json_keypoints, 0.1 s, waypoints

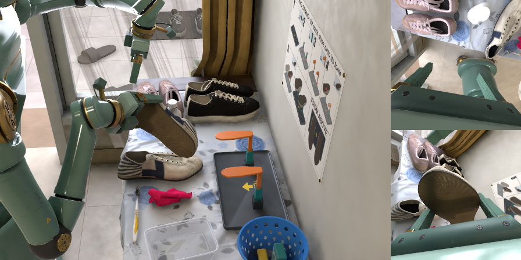R 507 15 247, 73 49 -48, 60 -12 79, 94. L 511 230 254, -26 5 -96, -20 -98 0, 104. Base. Camera 354 -1014 1028, 21 75 -63, 96 -27 0
{"right": {"points": [419.3, -43.6, 304.1, 472.7, 22.2, 202.0, 540.7, 8.7, 291.9]}, "left": {"points": [541.6, 223.7, 369.2, 498.0, 169.4, 253.4, 523.1, 291.1, 253.6]}, "base": [0.0, 0.0, 0.000]}

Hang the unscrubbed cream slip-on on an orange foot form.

{"right": {"points": [422.0, -25.8, 297.5, 489.7, 7.7, 191.0, 540.0, 27.2, 279.2]}, "left": {"points": [541.1, 224.0, 370.1, 497.2, 169.0, 254.7, 522.6, 290.6, 254.0]}, "base": [-0.1, -0.1, 0.000]}
